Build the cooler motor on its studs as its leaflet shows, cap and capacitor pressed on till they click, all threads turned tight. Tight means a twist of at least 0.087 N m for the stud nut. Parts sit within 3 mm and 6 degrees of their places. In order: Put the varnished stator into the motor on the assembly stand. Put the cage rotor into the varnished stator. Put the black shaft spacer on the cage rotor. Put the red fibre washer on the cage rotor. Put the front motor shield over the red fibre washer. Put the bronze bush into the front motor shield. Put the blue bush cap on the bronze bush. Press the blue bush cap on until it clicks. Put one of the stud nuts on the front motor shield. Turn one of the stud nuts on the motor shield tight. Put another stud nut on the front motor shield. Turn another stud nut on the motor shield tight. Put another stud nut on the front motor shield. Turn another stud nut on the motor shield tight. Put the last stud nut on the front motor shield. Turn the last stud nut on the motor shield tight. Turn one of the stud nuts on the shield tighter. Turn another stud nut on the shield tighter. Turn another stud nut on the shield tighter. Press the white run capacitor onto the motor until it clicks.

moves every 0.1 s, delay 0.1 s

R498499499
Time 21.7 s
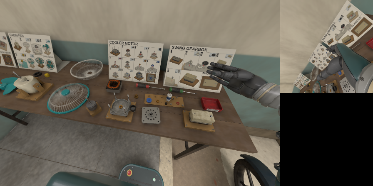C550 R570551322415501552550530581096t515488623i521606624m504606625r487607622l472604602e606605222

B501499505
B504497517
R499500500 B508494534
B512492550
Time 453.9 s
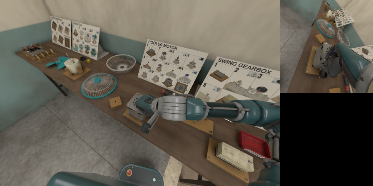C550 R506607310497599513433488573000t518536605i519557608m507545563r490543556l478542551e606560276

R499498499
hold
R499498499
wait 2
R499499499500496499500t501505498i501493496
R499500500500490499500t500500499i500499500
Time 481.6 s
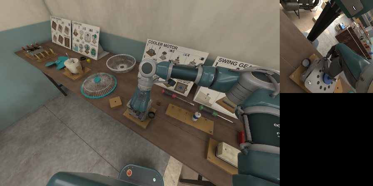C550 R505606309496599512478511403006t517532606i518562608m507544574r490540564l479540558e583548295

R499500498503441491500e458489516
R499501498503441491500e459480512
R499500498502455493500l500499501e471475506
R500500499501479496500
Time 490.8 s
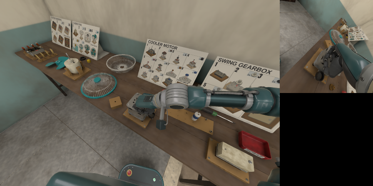C550 R505606310497599512406493534004t517532606i519560608m506544567r490542560l478541555e607545275

R498499500501466496500i500501500e492498509
R498499499501464496500i499502500m500500503r500500502l500500502
R498499499501459496500i499501500m500500505
R498500499501454495500t501500500m500500505e478515523
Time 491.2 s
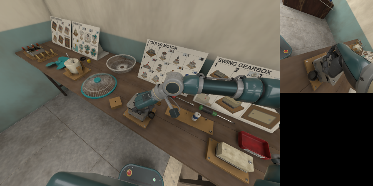C550 R505606310497599513401499490006t517532606i519562608m506544568r490542560l478541555e603543279

R497500499502448494500m500500502r500500502l500500502
R497499498502443493500m500500502e460504532
R497500498502441492500m500500502r500500502
R498500499502441492500l501499501e451495529
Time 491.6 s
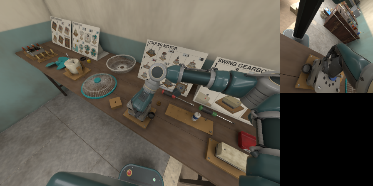C550 R505607310497599512442508419006t518532606i518563608m506543573r490542563l478541558e591548289

R499500498502441492500r500499501
R499500498503440492500r500499501e456492519
R499500498503440492500l500499501e458488515
R499500498503442492500r500499501e462477510
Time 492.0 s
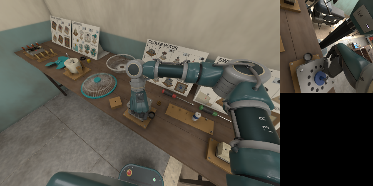C550 R504606309496599512526512404006t518532606i518563608m506543574r490541565l479540559e572545300

R500500499502460494500r500499501e473477505
R500500500501483496500
hold
hold
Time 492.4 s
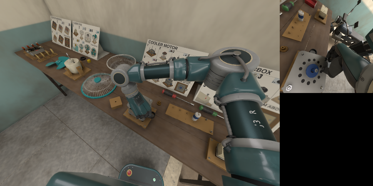C550 R505606309498599512567510427006t518532606i518563608m506543574r490540566l478539560e562538303

R500500499501501500500t500501500i500498500
R499500499501502500500t500505500i501495500
R499499499500505501500
R499499499500510501500i501495500
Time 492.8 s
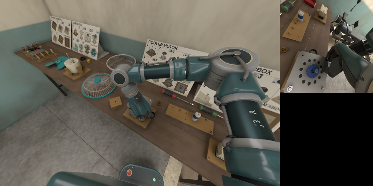C550 R505606309498599512566511425002t518534606i518560608m506543574r490540566l478539560e561538302

R499500500499523503500i500499500
R499500500499536504500e520505495
R499500501499542505500t500501500i500500499
R499500501499543505500t500497500i500499499e530506490
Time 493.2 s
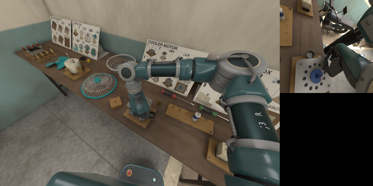C550 R505606309498599512531512406000t517537606i519559608m506543574r490540566l478539560e566540301

R500500500498544506500t501507496i502490495m500500499r500500499l501501499
R500499500499543506500t501509495i502488494m500500497r500500497l501500497e534506485
R500499501499538505500l501500497
R499499501499533504500t502511494i501489494m500500497r500500497e527501485
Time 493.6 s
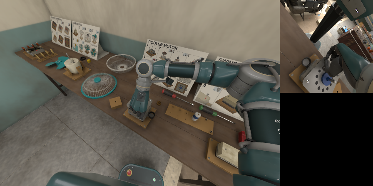C550 R505606309498599512469511406000t517537606i519557608m506543572r490540564l479539558e580542296

R499500501499531504500i502488493m500500497l500501498
R499500500499531504500t503512493m500500497r500501498e525497483
R500500500500531504500t503513492i503487492l500501498
R500500500500531504500
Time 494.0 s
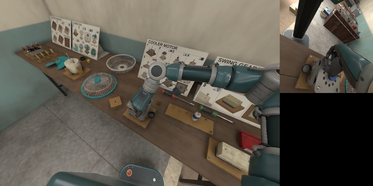C550 R505606310497599512429506430000t517537606i520557608m506544568r491540561l479540555e590542290

R500500500499531504500t502514491i502486491m500501499r499501498
R500501499499531504500e519491482
R500501499499531504500t502515491i503485491m500500499l500500499
R500501499499531504500t502516490i503484490m500500499
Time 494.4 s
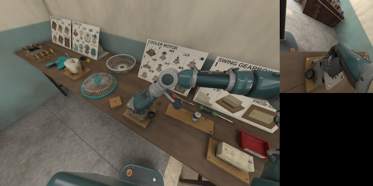C550 R505606310497599512405501469000t517537606i519557608m506544567r490541559l479540554e599540282

R500501499499531503500
R500501499499529503500t503517489i503483489m500500499r500501499e501472490
R499501498500518502500
hold
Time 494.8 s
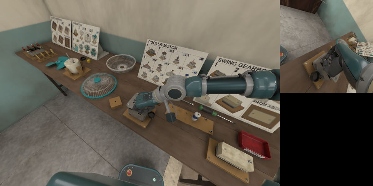C550 R505606310496599513401495511000t517537606i519557608m506544566r490542559l478540554e602531277

Rt504519488i504482488m500500499l500501499
R499501499
Rt504520487i504481487r500500499
hold
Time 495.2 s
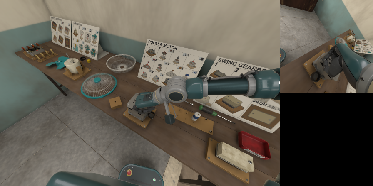C550 R505606310496599513401494514000t517537606i518557608m506544565r490542558l478541553e601528276

Rt503516490i504484490
Rt501506497i501494497
R499499499t500499500i500501500r500500501
R499495499t500498500
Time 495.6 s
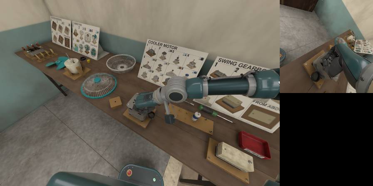C550 R505606310496599513401495514000t517537606i518557608m506544565r490542558l478541553e601528277

R499492499t500497500i500502500
R499494498t500495500i499505500m500500502r500500501l500500501
Ri499505499m500499505r500499504l500500503
Rm500500506r500499505l501498505
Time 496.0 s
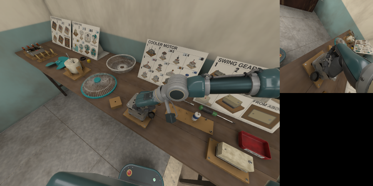C550 R505603310496599513401495513004t517533606i518561608m506544566r490542559l478541553e602528276

R498500500m500500506r500499505
Rm500500502r500499503l500500502
Rm500500502r500500502l500500502e506514499
Rm500500502e510528499
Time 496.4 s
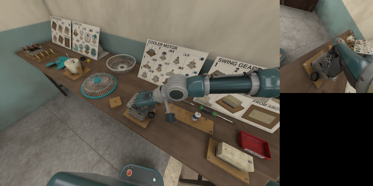C550 R505603310497599513401495513007t517532606i518563607m506543572r490540565l478540558e602528276

R499499499r500500501e512534498
Re510536498
Re508536498
Re505536498
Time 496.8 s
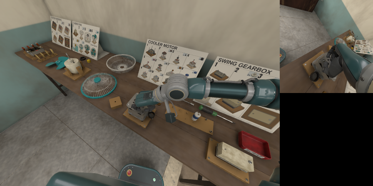C550 R505603310497599513401495513007t517532606i518563607m506543574r490540566l478540559e605541275

R499500499500500500500
hold
hold
hold
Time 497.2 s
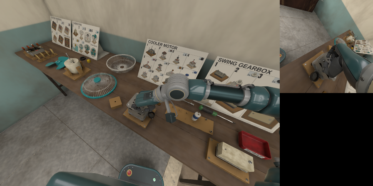C550 R505603310497599513401495513007t517532606i518563607m506543574r490540566l478540559e607549275

hold
R499500500
hold
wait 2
R498485499500499500500t501497500i500502500e501489500
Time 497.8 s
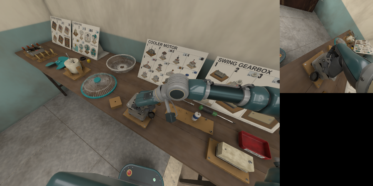C550 R505603310497599513401495513007t517532606i518563607m506543574r490540566l478540559e607549275

R500469498500497500500
R508459497502495499500t500497500
R519460495504493499500
R534471492507492499500
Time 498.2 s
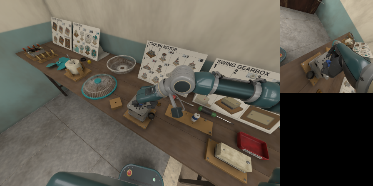C550 R508593309496599514400495508011t518529606i518565608m506543574r490540566l478540559e608546273

R546486489509491499500
R551498488508491498500e528509448
R552503489506491496500e523508449
R551506490503492494500e517506454
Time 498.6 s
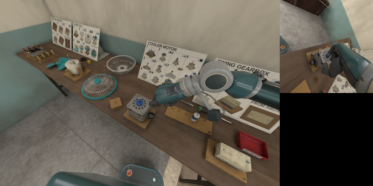C550 R527587306496597525400497495011t517528606i518565608m506543574r490540566l478540559e618547256

R551509490501492493500e512505459
R550511490500492492500
R550512490499492492500
R550515491498492492500
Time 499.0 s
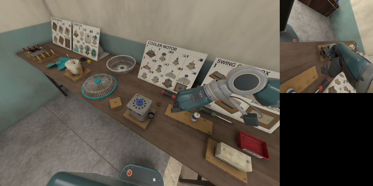C550 R550591301502596527402507483011t517528606i518565608m506543574r490540566l478540559e624549238

R549518491497492492500
R548523491496492491500
R546526492495493491500
R543530492495494493500
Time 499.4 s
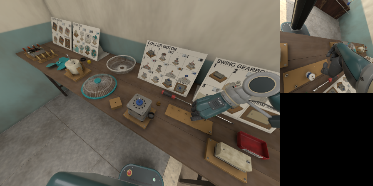C550 R571599297509597524406516471011t517528606i518565608m506543574r490540566l478540559e626551227

R541533492496494494500
R537538492497495496500
R532540493498496497500
R524535495
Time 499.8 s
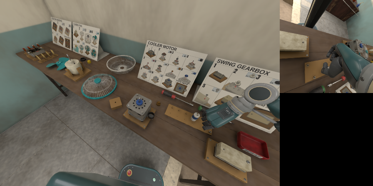C550 R588614294514597519410520463011t517528606i518565608m506543574r490540566l478540559e626553222

R518527496500498499500
R511517497
R506510498500499499500
R502504499
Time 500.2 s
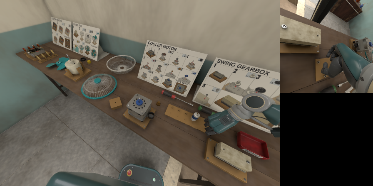C550 R595624292514597519411521460011t517528606i518565608m506543574r490540566l478540559e625555220

hold
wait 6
R498499500
hold
hold
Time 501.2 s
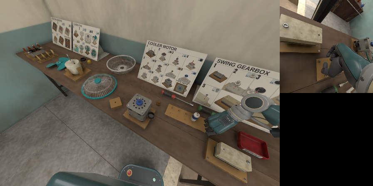C550 R596625292515597519411521460011t517528606i518565608m506543574r490540566l478540559e626555221

R499499499
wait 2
R501502500501509503500
R503505501501518506500
R504507500501526509500
R504508501501530510500
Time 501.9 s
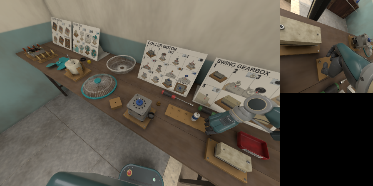C550 R597626293513598518406518472011t517528606i518565608m506543574r490540566l478540559e626555218

R505510501500533511500
R505512501500532510500
R503514501500523507500
R501515500500513504500
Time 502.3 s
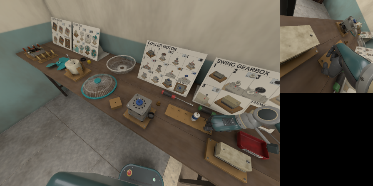C550 R599631293505599514402503517011t517528606i518565608m506543574r490540566l478540559e625554211

R500512500500506502500
R499506499
R499502499
hold
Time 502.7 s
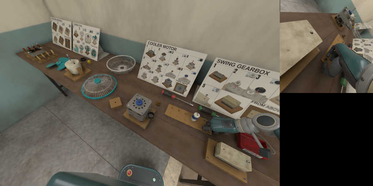C550 R599636293503599513404499529011t517528606i518565608m506543574r490540566l478540559e625554210

hold
hold
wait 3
R497498499
hold
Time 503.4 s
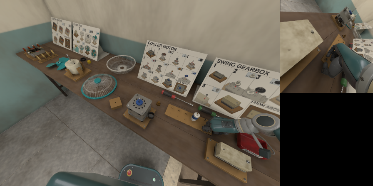C550 R599636293503599513404499529011t517528606i518565608m506543574r490540566l478540559e625554210

hold
hold
R498499500
R498498499
hold
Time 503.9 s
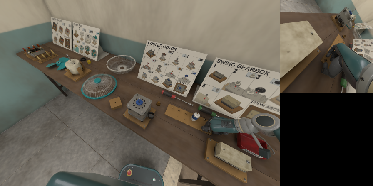C550 R599636293503599513404499529011t517528606i518565608m506543574r490540566l478540559e625554210

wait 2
Rt500505500i500495500
hold
Ri500495500
Ri500495500
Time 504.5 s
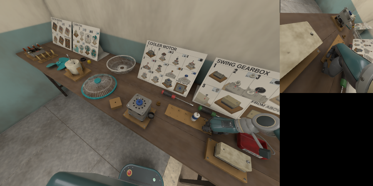C550 R599635293503599513404499529006t517531606i518562608m506543574r490540566l478540559e625554210

Rt500501500i500495500
Rt500502500i500495500
R499499500t500503500i500495500
Rt500503500i500497500
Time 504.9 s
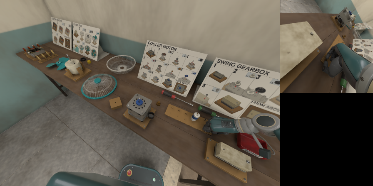C550 R599635293503599513404499529001t517534606i518557608m506543574r490540566l478540559e625554210

Rt500501499i500498498
Rt501503498i501496497m500500497r500500497l500500498
hold
R499500499t501505498i501495498m500500497r500500497l501500497
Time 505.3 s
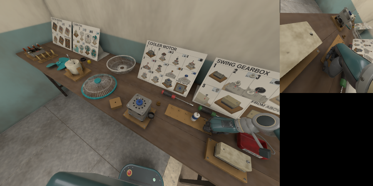C550 R599635293503599513404499529000t517534606i519556608m506543573r490540565l478540559e625554210

Rm500500497r500500497
Rm500500497l501501498
Rm500500497r500500497l500501498
hold
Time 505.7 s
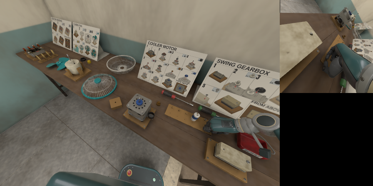C550 R599635293503599514404499529000t517534606i519555608m506544569r490540561l479540556e625554210

R499499499m500500497r500501497l500500498
R499496499
R499493500m500500497r500501498l500501498
R499488500
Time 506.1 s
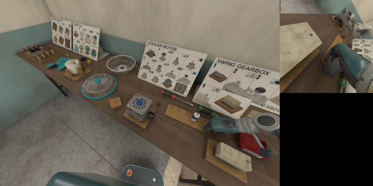C550 R599634293503599513404499529000t517534607i519555608m506544565r490541558l479540553e625554210

R499483499m500501498r499501498l500501498
R496473500500501500500
R492460502501502500500
R484455505503503499500
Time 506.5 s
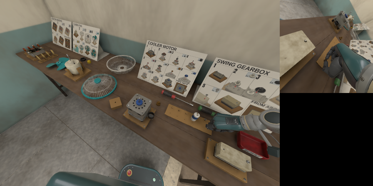C550 R598625294503599514405499530001t517534607i519555608m506544563r490542556l478542551e624552207

R472459510505504498500
R462467514505505498500
R457472516506505498500
R455476517506504499500
